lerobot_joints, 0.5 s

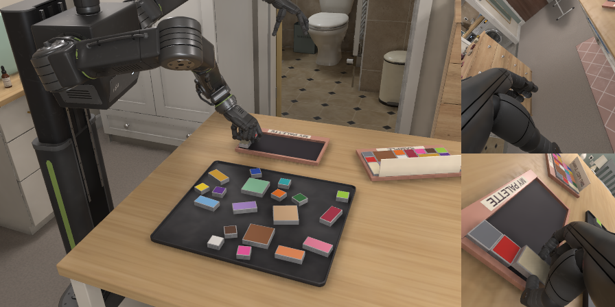R joints 105 4 -127 110 -123 71 -51, 461 20 867, 0 0 -100, 98 -19 0, 13, tips 14 21 90, 15 57 92, 5 38 53, -9 36 47, -18 35 42. L joints 125 69 -112 105 77 -72 49, 539 359 1091, 0 0 -100, -98 -20 0, 81, tips 13 10 103, 18 -89 104, 3 -90 105, -11 -90 102, -24 -88 86. Torso joints 700. Base. Camera 704 -1089 1496, -22 83 -50, 97 23 -5
{"right_j1.pos": 104.6, "right_j2.pos": 4.1, "right_j3.pos": -126.5, "right_j4.pos": 109.9, "right_j5.pos": -123.3, "right_j6.pos": 71.3, "right_j7.pos": -51.1, "right_grip.pos": 17, "right_thumb_x.pos": 14.2, "right_thumb_y.pos": 21.2, "right_thumb_z.pos": 90.5, "right_index_x.pos": 14.5, "right_index_y.pos": 56.8, "right_index_z.pos": 91.6, "right_middle_x.pos": 5.1, "right_middle_y.pos": 37.8, "right_middle_z.pos": 53.0, "right_ring_x.pos": -8.8, "right_ring_y.pos": 35.6, "right_ring_z.pos": 46.7, "right_little_x.pos": -18.3, "right_little_y.pos": 34.8, "right_little_z.pos": 42.5, "left_j1.pos": 124.7, "left_j2.pos": 69.2, "left_j3.pos": -112.4, "left_j4.pos": 105.2, "left_j5.pos": 76.6, "left_j6.pos": -71.6, "left_j7.pos": 48.9, "left_grip.pos": 100, "left_thumb_x.pos": 12.7, "left_thumb_y.pos": 10.3, "left_thumb_z.pos": 103.3, "left_index_x.pos": 17.7, "left_index_y.pos": -89.0, "left_index_z.pos": 104.3, "left_middle_x.pos": 3.3, "left_middle_y.pos": -89.5, "left_middle_z.pos": 105.2, "left_ring_x.pos": -10.5, "left_ring_y.pos": -90.1, "left_ring_z.pos": 102.1, "left_little_x.pos": -23.7, "left_little_y.pos": -87.9, "left_little_z.pos": 85.7, "t1.pos": 700.2, "forward.pos": 0.0, "left.pos": 0.0, "turn_left.pos": 0.0}

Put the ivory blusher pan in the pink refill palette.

{"right_j1.pos": 103.4, "right_j2.pos": 3.5, "right_j3.pos": -127.1, "right_j4.pos": 109.3, "right_j5.pos": -124.4, "right_j6.pos": 71.4, "right_j7.pos": -50.2, "right_grip.pos": 0, "right_thumb_x.pos": 15.0, "right_thumb_y.pos": 26.9, "right_thumb_z.pos": 88.1, "right_index_x.pos": 15.4, "right_index_y.pos": 50.6, "right_index_z.pos": 88.9, "right_middle_x.pos": 5.1, "right_middle_y.pos": 37.8, "right_middle_z.pos": 52.9, "right_ring_x.pos": -9.0, "right_ring_y.pos": 35.8, "right_ring_z.pos": 46.4, "right_little_x.pos": -18.0, "right_little_y.pos": 34.8, "right_little_z.pos": 42.5, "left_j1.pos": 124.7, "left_j2.pos": 69.2, "left_j3.pos": -112.4, "left_j4.pos": 105.1, "left_j5.pos": 76.6, "left_j6.pos": -71.6, "left_j7.pos": 48.8, "left_grip.pos": 100, "left_thumb_x.pos": 12.7, "left_thumb_y.pos": 10.3, "left_thumb_z.pos": 103.3, "left_index_x.pos": 17.7, "left_index_y.pos": -89.0, "left_index_z.pos": 104.3, "left_middle_x.pos": 3.3, "left_middle_y.pos": -89.5, "left_middle_z.pos": 105.2, "left_ring_x.pos": -10.5, "left_ring_y.pos": -90.1, "left_ring_z.pos": 102.1, "left_little_x.pos": -23.7, "left_little_y.pos": -87.9, "left_little_z.pos": 85.7, "t1.pos": 700.2, "forward.pos": -0.2, "left.pos": 0.1, "turn_left.pos": 0.0}
